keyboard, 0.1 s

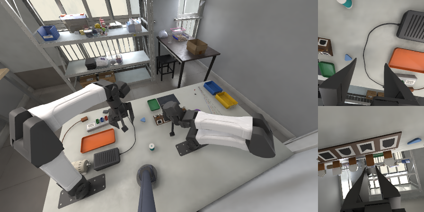R 45 574 418, -31 49 82, -93 0 -35, 24. L -188 524 302, 4 100 6, -94 5 -32, 75. Camera 641, 0 76 65, 100 0 0

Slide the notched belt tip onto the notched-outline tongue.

R> f1 x10
